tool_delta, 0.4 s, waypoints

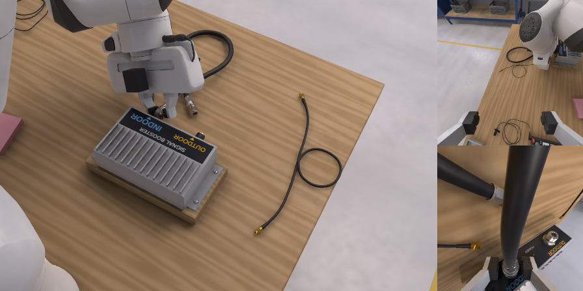R -83 705 548, 18 76 -63, 74 -53 -42, 28. L -325 468 822, 74 66 -12, -25 9 -97, 80. Camera 1553, 2 83 56, 100 -2 0

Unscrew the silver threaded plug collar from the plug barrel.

R501500499485501507472 L500500500
